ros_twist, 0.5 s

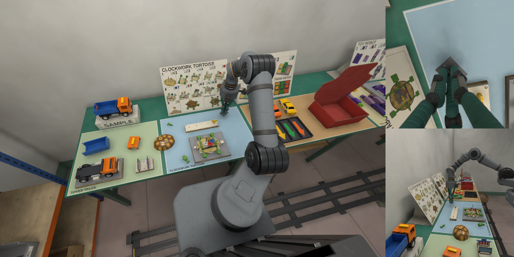R 597 -196 52, 1 -1 -100, -87 -50 0, 8. Base. Head -13 54. Camera 12 152 768, 56 -14 -81, -23 -97 0

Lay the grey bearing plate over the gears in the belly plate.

twist: {linear: {x: -0.181, y: 0.155, z: 0.146}, angular: {x: 0.00, y: 0.00, z: -0.50}}
gripper: {position: 0.000}
cmd_vel: {linear: {x: 0.000, y: 0.000}, angular: {z: 0.000}}
head: {pan: 0.00, tilt: 0.00}
